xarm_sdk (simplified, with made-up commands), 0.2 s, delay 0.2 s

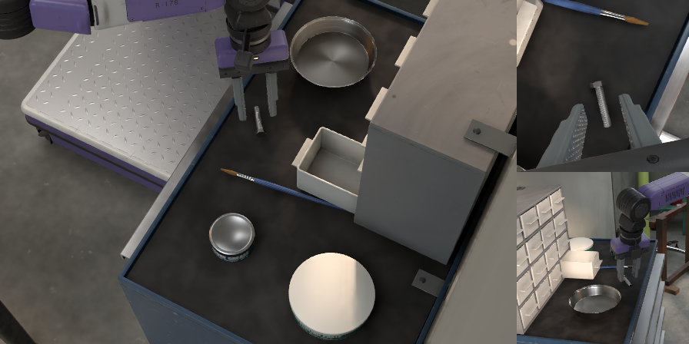R 460 542 34, 21 15 -97, 59 -80 0, 40. Camera 1115 941 1266, -40 -24 -89, -47 88 -3
arm.set_servo_cartesian([459.6, 541.8, 34.5, 179.9, -14.9, 36.5])
arm.set_gripper_position(307)

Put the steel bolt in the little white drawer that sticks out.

arm.set_servo_cartesian([461.5, 543.5, 16.3, 179.9, -14.9, 36.6])
arm.set_gripper_position(0)
